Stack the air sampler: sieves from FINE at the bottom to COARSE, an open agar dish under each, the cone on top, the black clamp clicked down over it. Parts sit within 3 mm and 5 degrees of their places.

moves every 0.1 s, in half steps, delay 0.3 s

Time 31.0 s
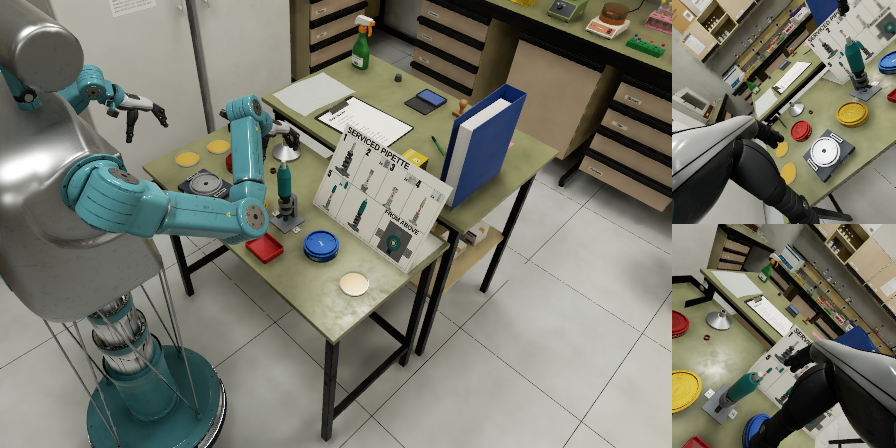C546 R466727529500600500569500573096t515488623i521606624m504606625e456708444 L368732556500600500431500427096t515512623i521394624m504394625e292722525

hold
Lt500501499i500498499
Lt500508497i500491496m500495498
Lt499515492i500485491m500486492
Lt500520487i500479485m500484489
Lt501517486i500484487m500485488
Lt500510491i500490491
Lt500505495i500495496m500492494
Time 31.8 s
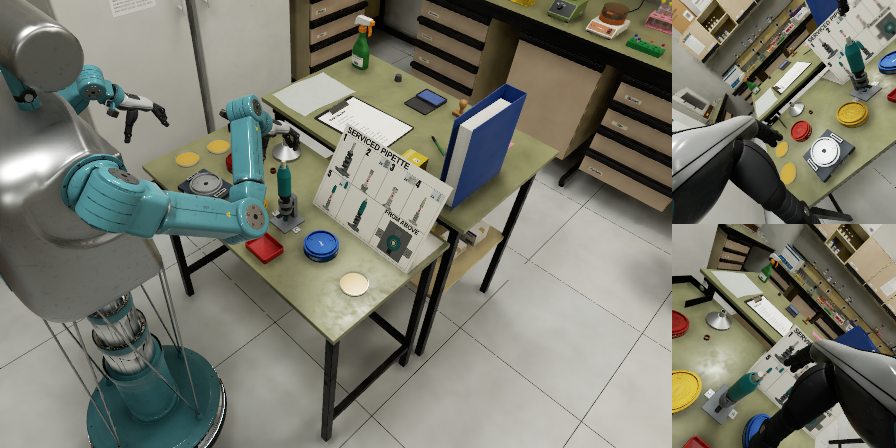C546 R466727529500600500569500573096t515488623i521606624m504606625e456708444 L368732556500600500431500427096t515519620i521387621m504388623e292722525

Lt500501498i500498498
Lt500499501i500501501m500499500
R504498496500498500500 L506502502500502500500t500493506i500507506m500508506
R511496493500494500500 L516502505500506500500t500488510i500513510m500513510
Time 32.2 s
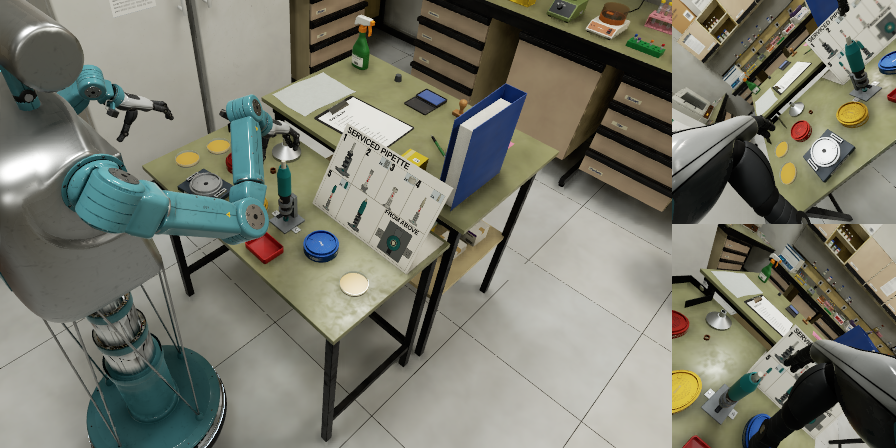C546 R466727529500600500569500573096t515488623i521606624m504606625e456708444 L368732556500600500431500427096t515536607i521371608m504373610e292722525

R523490482500488500500 L533506512500510500500t500488509i500513510m500512510
R536484471500480500500 L553510522500514500500t500491505i500513508m500512508
R551478458500472500500 L572512527500512500500t500495503i500511507m500511506
R566472447500466500500 L588514530500504500500t500497502i500506503m500506503
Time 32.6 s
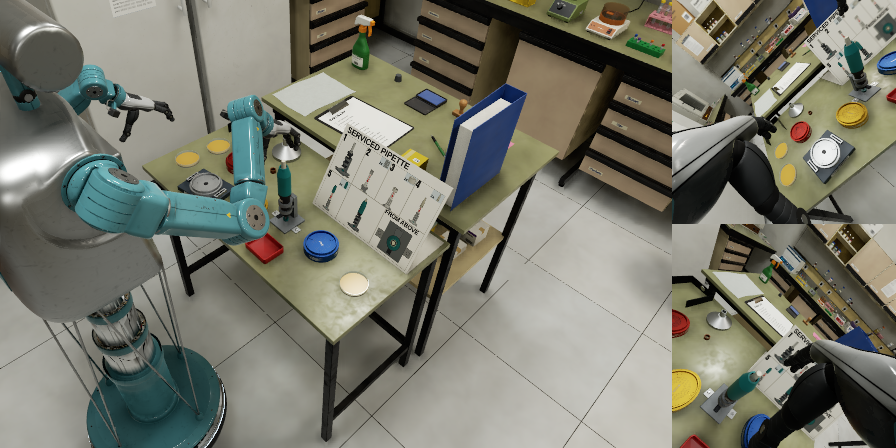C546 R468726528500600500567500574096t515488623i521606624m504606625e457707443 L370732556500600500430500429096t515530612i521377613m504378615e293722525

R568470445500466500500 L595506515500494498500t500497502i500505502m500504502
R562474448500472502500 L595494489500488498500t500495503
R547480459500478502500 L579482466502488500500t500496502i500503501m500502501
R530486472500486500500 L554476450502492500500t500483504i500509503m500508502
